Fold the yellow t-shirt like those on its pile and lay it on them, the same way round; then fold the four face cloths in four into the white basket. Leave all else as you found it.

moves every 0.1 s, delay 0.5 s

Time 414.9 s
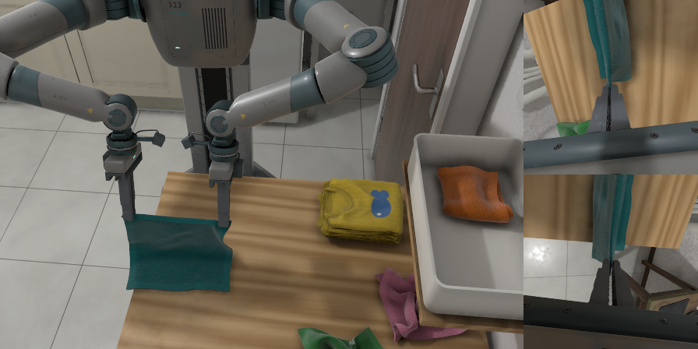C547 R421757455497592461492461408006e344664493 L479757450497592461507539592003e558659483

R503511523 L503511523
hold
hold
hold
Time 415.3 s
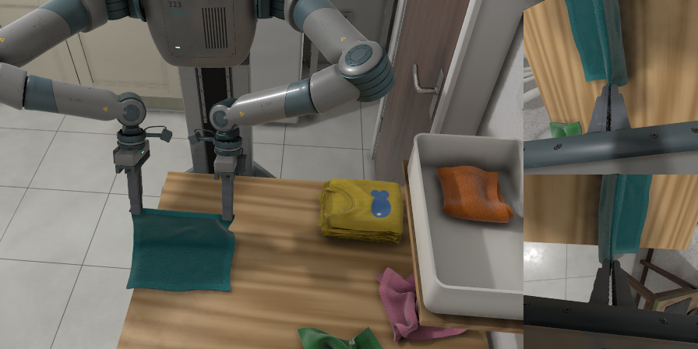C547 R422766467497590456492456411006e346672491 L480766462497590456507545589003e557667481

hold
hold
R499495497506500501500 L502495498505500499500
R499491491513500500500 L502491494512500498500
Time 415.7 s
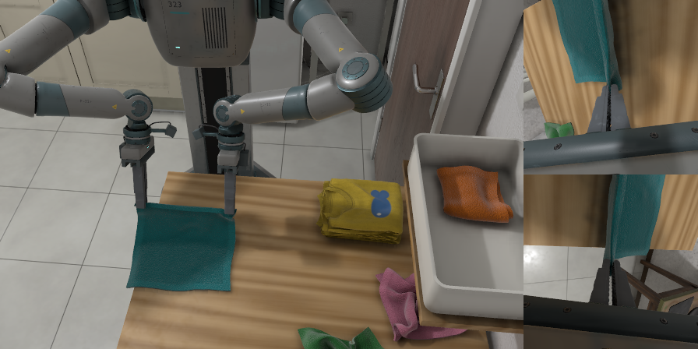C547 R423770474497588453492453412006e348678490 L481770470496588453507547588003e556673481

R498489483518500499500 L501490488517500498500
R499491478520500498500 L500492483520500498500
R498496472520500498500e497479503 L499497476520500498500
R498502466520500498500 L498501469520499498500
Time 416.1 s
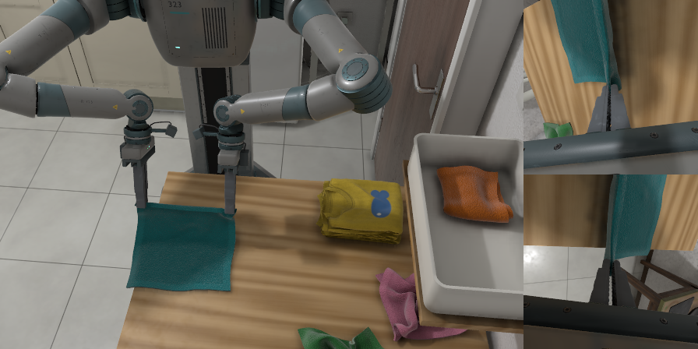C547 R423770475497589454492454412006e348679489 L481771470496589454507546588003e556673481

R498507461520500497500 L497507462520499498500
R498511457520500498500 L497511458520499499500e480512492
R497516456519500497500 L497517456520500499500
R497521457518500498500 L497521457519500499500
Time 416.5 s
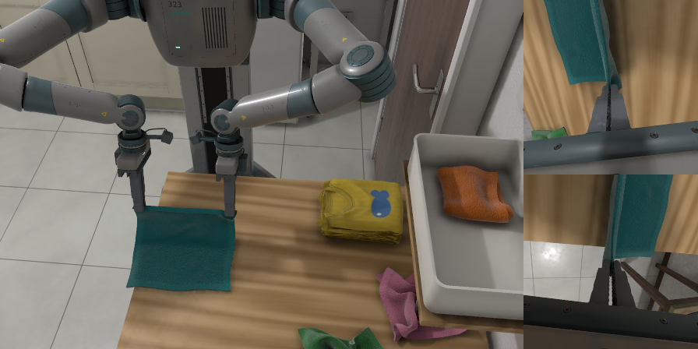C547 R422768470497596471492471405006e346672491 L481769466498595470508530595003e558667482

R497525460518500498500 L498524459518500499500
R498527464518500498500 L498526464518500499500
R498526469516500498500 L498525470516500499500
R498523474513500499500 L498524475514500499500
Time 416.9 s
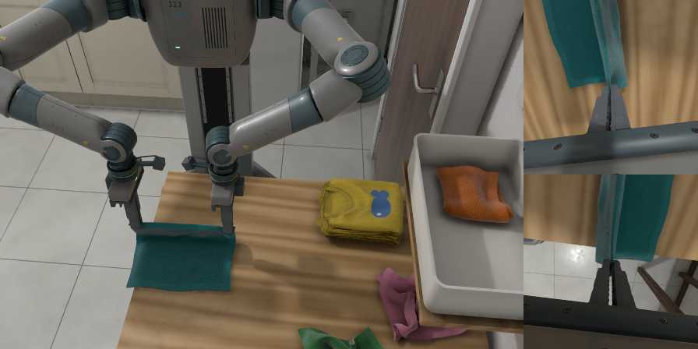C547 R422770457499600494492494401006e348670490 L480771454500600493508507599003e555666481

R498520479511500499500 L499521479512500499500
R498518482510500499500 L499519483511500499500
R499517486510500499500 L500517487510500498500
R499515490510500499500 L500515491510500498500
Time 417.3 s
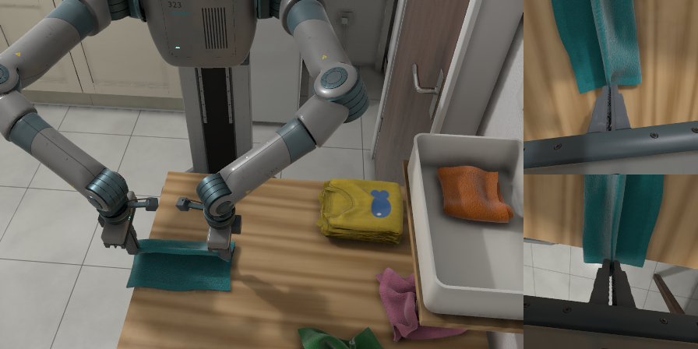C547 R421779444501599515492515401006e357679485 L479779440501599514508486599003e545677477

R500510495507500500500 L500510495
R500504498 L500504499504500499500
L501500501
hold
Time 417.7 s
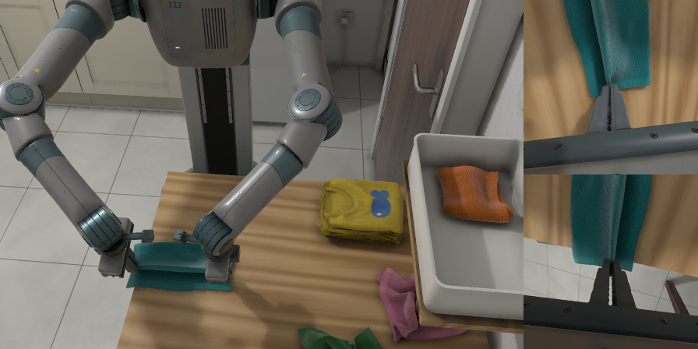C547 R421785437503596528492528404006e368689481 L479786433501596528507472596003e531689475

hold
hold
R500499501500500500504 L501499501500501500510
R500499501 L501499501500501500507
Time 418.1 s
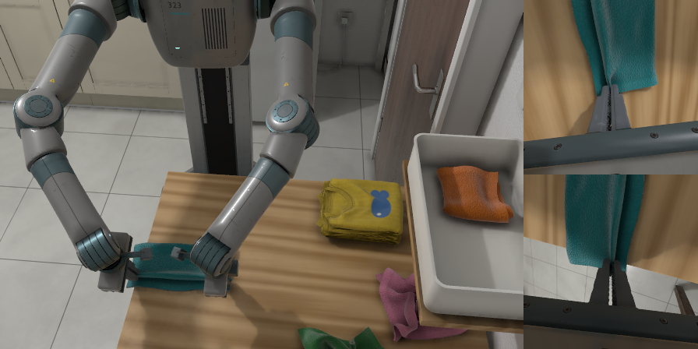C547 R421789434504593536492536407006e378695480 L479789431503594535507465593003e520696476

R500499501
hold
R500499501500500500511 L500499502500500500511
R500499500 L500499501
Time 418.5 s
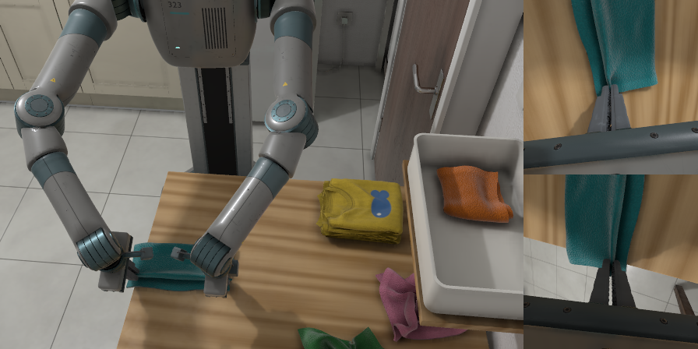C547 R421789434503593536492536407007e378695480 L479789431503593535507464593003e519697476

R500498498499500500500 L500498499499500500511
R500497496497500500500 L500497496497500500500
R500495493495500501504 L499495494495500501500
R499492491494500501500e501493498 L499493491494500501500
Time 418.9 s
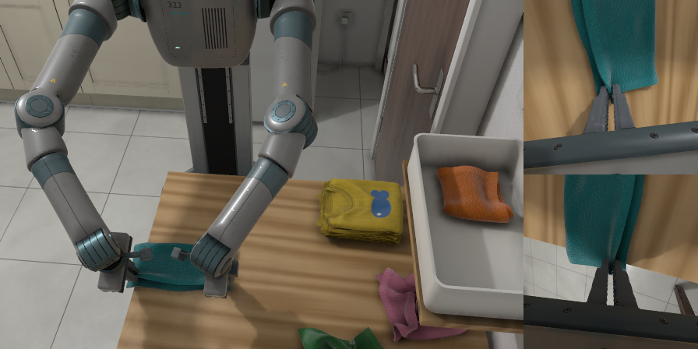C547 R420789434503593536492536407020e378695480 L479789431503593536508464593009e518697476

R495485490492500501510e493485499 L502483490492500501512e511483497
R487473491489500501500e477474503 L505469490489500501500e525469495
R482469495490503500500e467472507 L510462492489500501500e533463497
R482474500493510498500 L513464496491500501500e531467499
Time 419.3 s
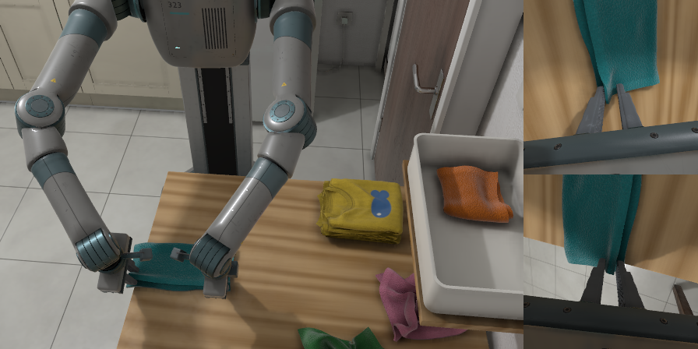C547 R420789433504594534492535406024e378695480 L479789429503594534508466594022e518697476

R486485503497516495503 L516472499494500501505
R489492504500520494500 L519479501496499501500
R491495505501521493500 L521483502496500501503
R492496505501521493500 L523485503
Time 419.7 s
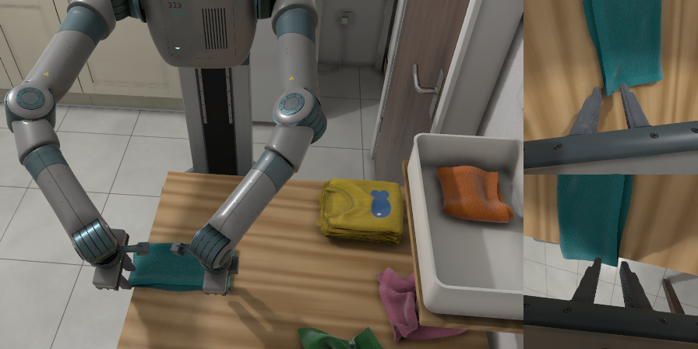C547 R418784429502597525492526404034e374690480 L479784426502597525508475596034e523691475

R493495507501521493504 L524486504496500500500
R494495507501521493500 L525487505497500500500
R494496507501521493500e477504511 L526489506497500500505
R496497506501521493500e477503513 L526491505497500501500
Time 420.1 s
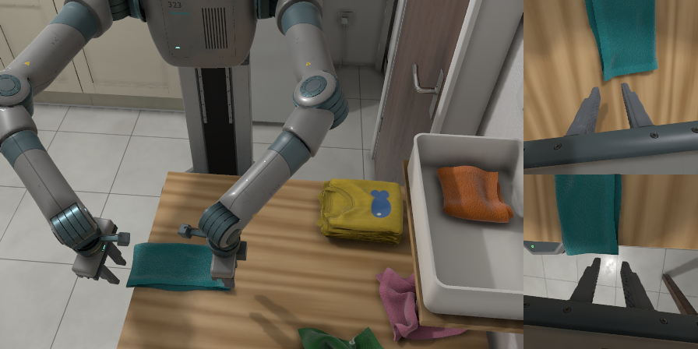C547 R413779430511597520477522405037e362685483 L484775425501598518508482598042e534681475

R498498506501521493503e478503513 L526492505496500501503
R499498506501521493500e479504513 L525493505
R500499506503520492500e482507512 L525493505497500500500
R500499506505519491500 L524494504497500500500
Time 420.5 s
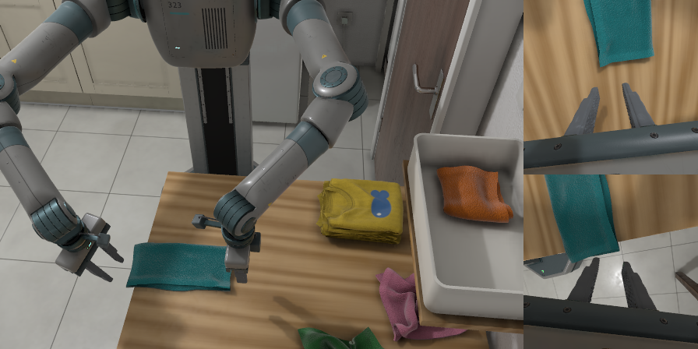C547 R411778431523596517457526414041e353685487 L492770426501599514508486599047e544676477

R501500507507518489500 L523495504497500500504
R501501507508517488500 L523495504e517495507
R502501508508517488500 L522495504498500500500
R502502508508517488500 L522494503
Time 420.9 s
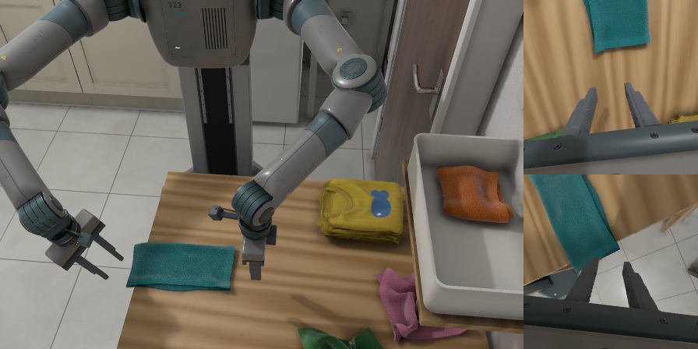C547 R410777433533594512440531426044e344686492 L500768427500600510508490599050e554673480

R502503509508516488503 L522495504498500500504
R502504510508516488500 L522495504
R503504510508516488500 L522496504498500500500
R503505511509517488500 L522496504
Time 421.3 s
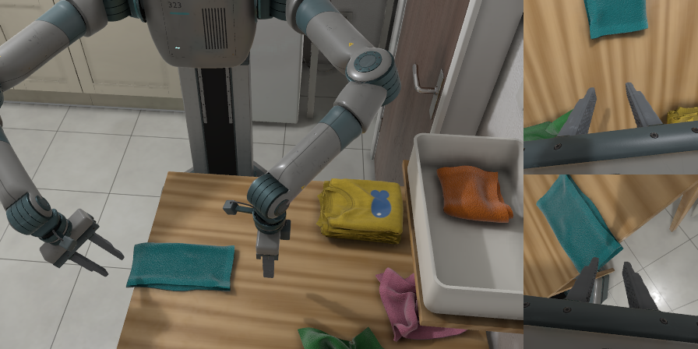C547 R410778435546588511431544442044e338689496 L508767428500600507508493599054e561671483

R503506511509517487500 L522496504498500500504
R503507512508517487500e487518517 L522497504498500500500e515497509
R504507512508517488500 L522497504
R504507512508517488500 L521497504498500501500
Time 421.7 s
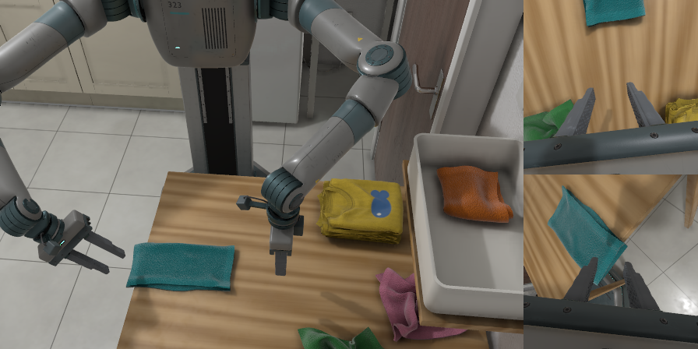C547 R411779437559580509428557460047e333694501 L514765429500600505508495600058e568669486

R504508513508516488503 L521498504498500501504
R504509513508516488500 L522498504498500500500
R504508511507514490500 L518499504
L511499503499500500500
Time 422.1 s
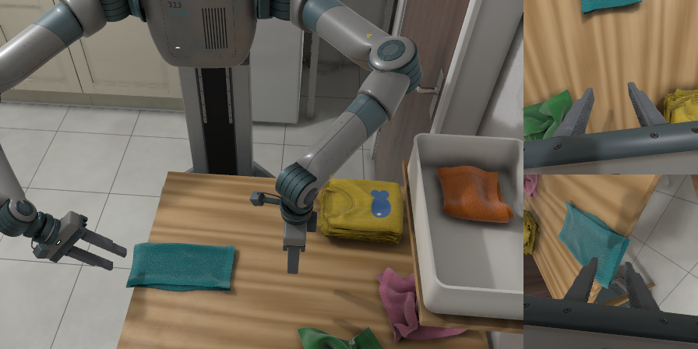C547 R412781441571570504432570480047e328700507 L522765430500600503508497600062e574668489

R501502504
hold
hold
hold
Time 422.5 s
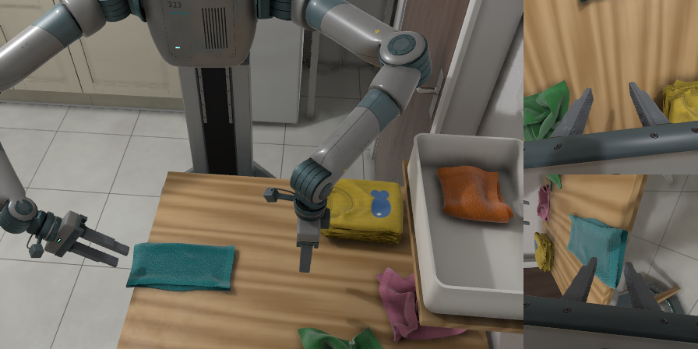C547 R413784444580560496440580499050e323705514 L528764431500600500508500600066e579668493

hold
hold
hold
hold
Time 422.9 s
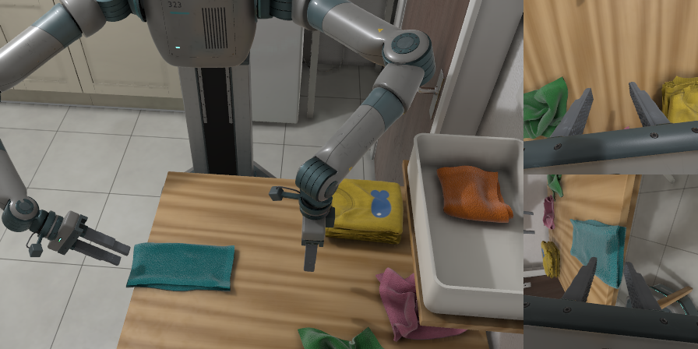C547 R413785446582558493443582505050e321708517 L530764432500600500508500600066e582668494

R502499501
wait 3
R501499501
hold
hold
R506503500500499499500
R512507499500498499500
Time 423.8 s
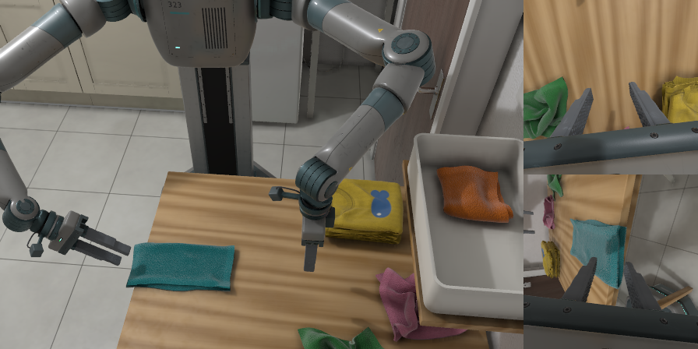C547 R414785446582558494443582505050e321708517 L530764432500600500508500600066e582668494

R516510498500497500500
R517510498500497500500 L501499501
R515509498
R514508500
R512507500
R510506500
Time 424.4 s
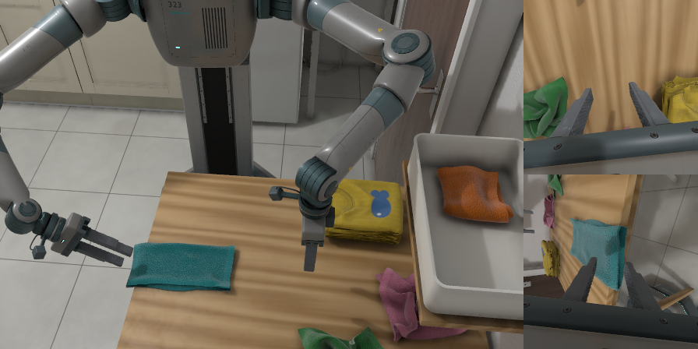C547 R416787445582557495443582504050e323709516 L530764432500600500508500600066e582668494

R507504500
hold
hold
R501499501500500500488
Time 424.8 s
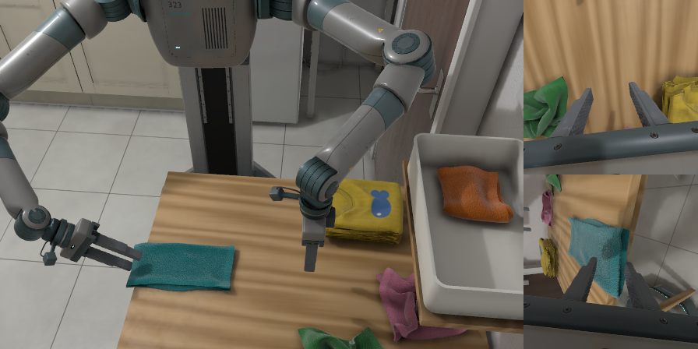C547 R421790445582557497443582503050e327712513 L530764432500600500508500600066e582668494

hold
hold
R500499501
R500499501500500500487
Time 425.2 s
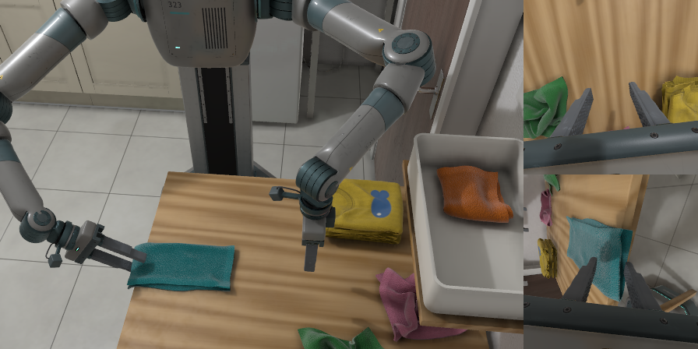C547 R423792444582557497443582503050e328714512 L530764432500600500508500600066e582668494

hold
R500499501500500500490
R500499501499500500490
R501499501499500500496
R501499501
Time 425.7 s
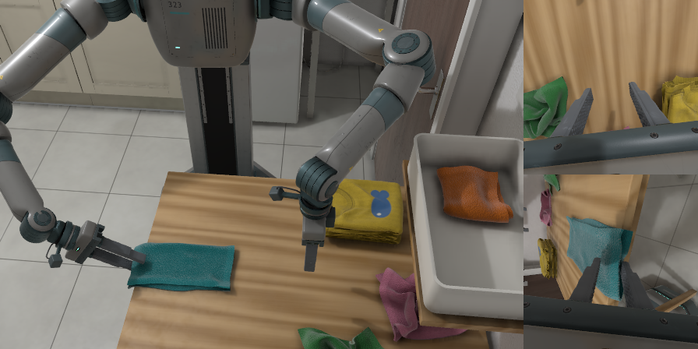C547 R423792444582557497443582503038e328714512 L530764432500600500508500600066e582668494

hold
hold
R502499501500500500494
R502499501500500500494
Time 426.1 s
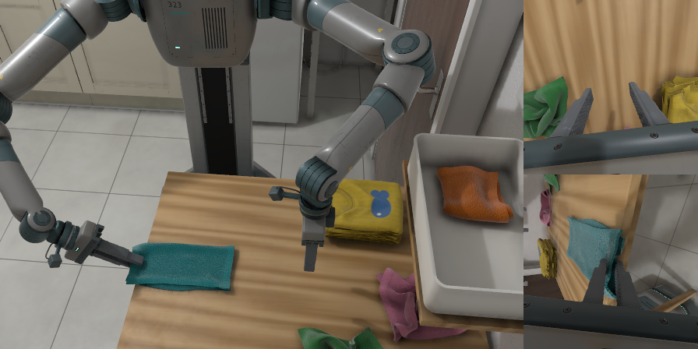C547 R423792444582557497443582503016e328714512 L530764432500600500508500600066e582668494

hold
hold
hold
hold
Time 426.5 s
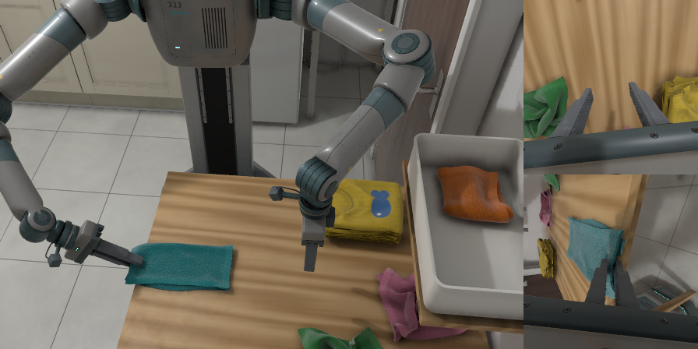C547 R422792444582557496443582503013e328714512 L530764432500600500508500600066e582668494

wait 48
R506490501500500504500e502483490
R511481500501500509500e503470484
R515474499501500512500e506457477
R517472499501500514500e509455476
R517473499501500514500e513451474
R517474500501500514500e518452473
R518476500501500514500
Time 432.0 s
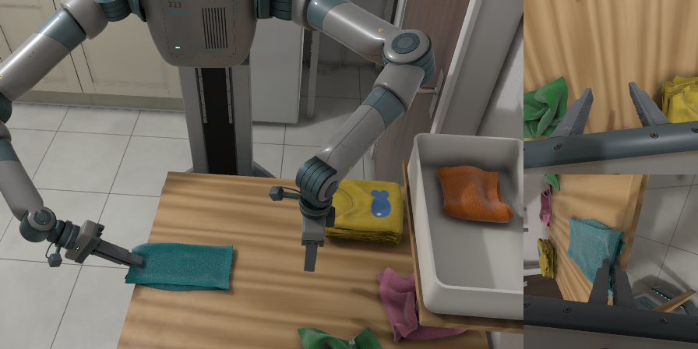C547 R423791445582558496442582503007e328713512 L530764432500600500508500600066e582668494

R517478499501500514500
R513485500
R507491500500499506500
hold
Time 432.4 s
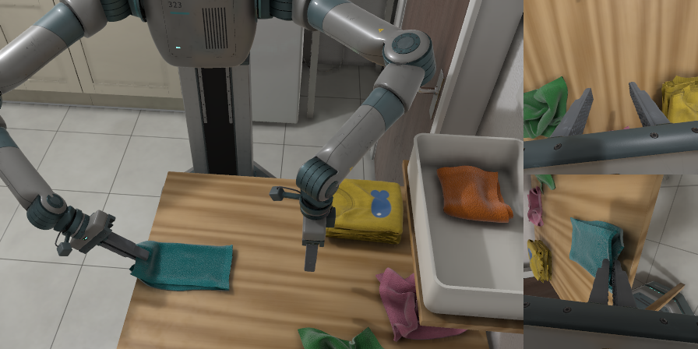C547 R428783444573569497432573504007e330699505 L530764432500600500508500600066e582668494

hold
hold
hold
hold
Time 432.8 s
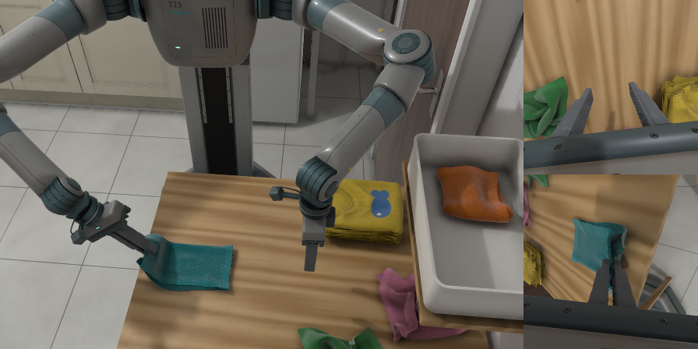C547 R434776444562578497422562504007e336684497 L530764432500600500508500600066e582667494

R506494501500500505500
R512488500501500509500
R519484500501500513500
R521485500501500514500
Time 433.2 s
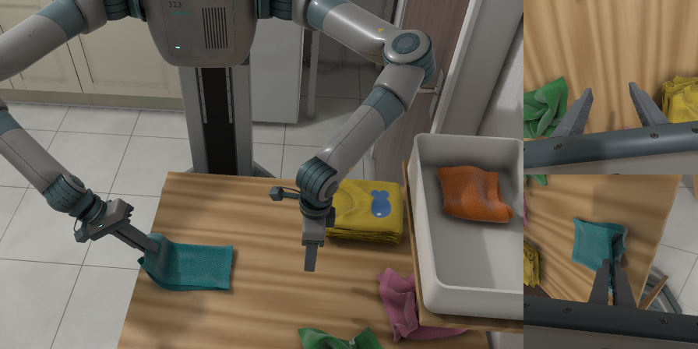C547 R434776443561580498420561504007e338682496 L530764432500600500508500600066e582667494

R523487500501500516500
R524488499501500517500e550470477
R527490499500500518500e556474477
R528493499500500519500e558481479
R531496499500500520500e564488479
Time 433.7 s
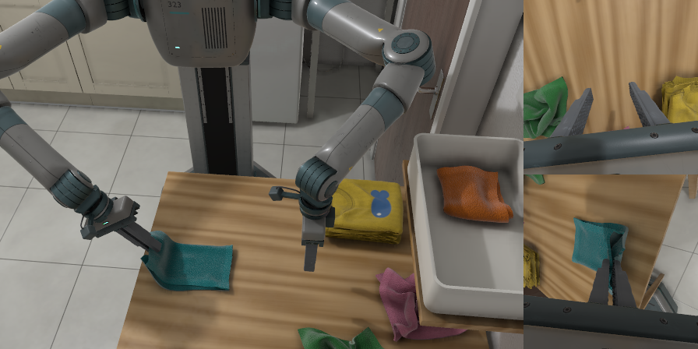C547 R437773443555584498416555504007e343676493 L530764432500600500508500600066e582667494

R532500499501500521500
R534504499501500522500
R534508499501500522500
R532512499501500521500
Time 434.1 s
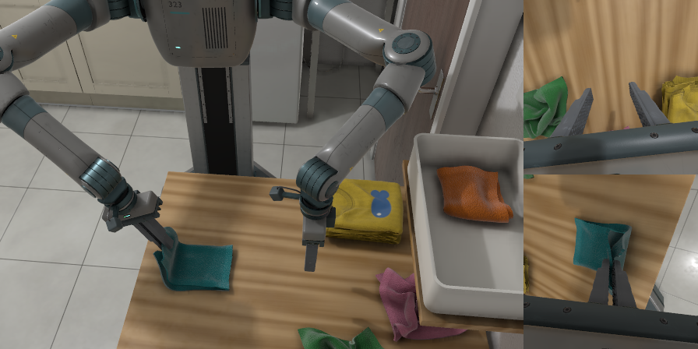C547 R445769443539592499408539504007e358664486 L531764432500600500508500600066e582667494

R529514499501500520500e575519493
R526517499500500519500e570528496
R525520500500500518500e564538499
R527525500500500516500e560545503
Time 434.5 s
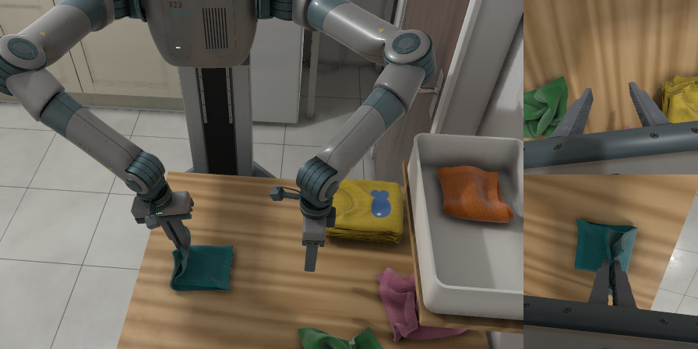C547 R455769442517599500402517504007e380660480 L531764432500600500508500600066e582667494

R528529500500500513500e554552505 Le497501498
R524530500500500509500e544552507
R517527501500500506500e531547507
R509518501e516532506
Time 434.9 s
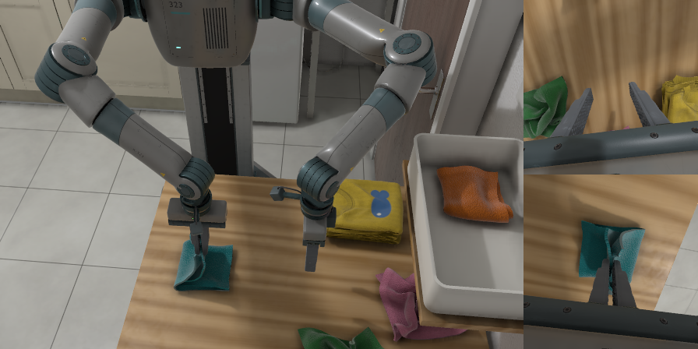C547 R465774441494600501400494504007e404664477 L531764432500600500508500600066e582667494

hold
hold
hold
hold
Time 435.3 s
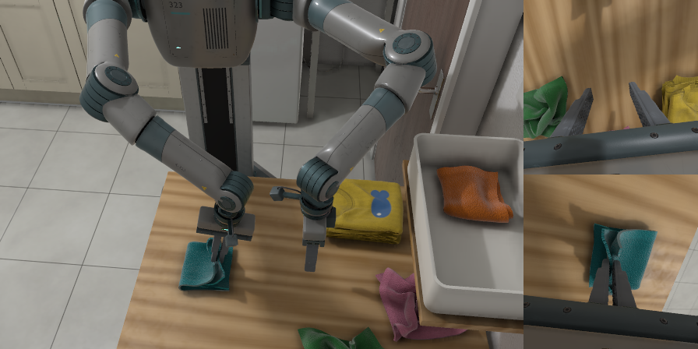C547 R474783441478598502402478504007e422678478 L531764432500600500508500600066e581667494

hold
hold
R498499501
hold
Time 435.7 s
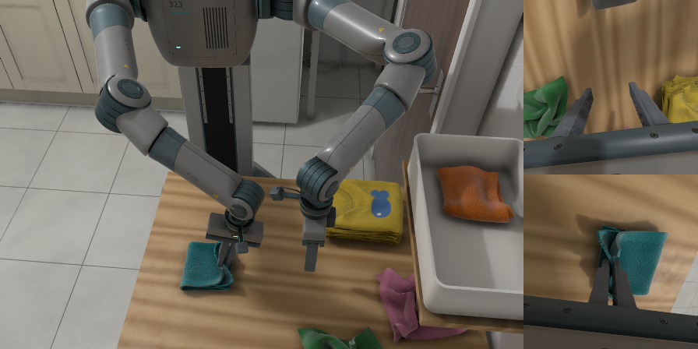C547 R477787441476597502403476504007e426686479 L531764432500600500508500600066e581667494

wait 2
R495499502
R493499502500500502500
R492499502
R493499502500500503504
hold
R497498501500500501511
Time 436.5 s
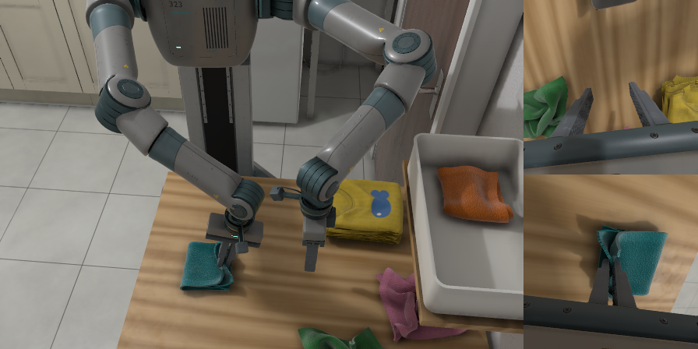C547 R477787441476597501403476504007e426686479 L531764432500600500508500600066e581667494

R499498501
R500498501
R505498502500500498500
R510497502500500496500
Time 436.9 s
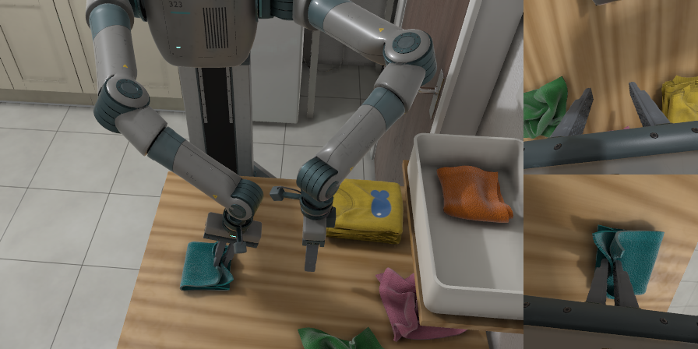C547 R475787441474596502404473504011e425686479 L531764432500600500508500600066e581667494

R516497502499500495500
R519496501499500494503
R520493501499500493500
R518489501499500492500
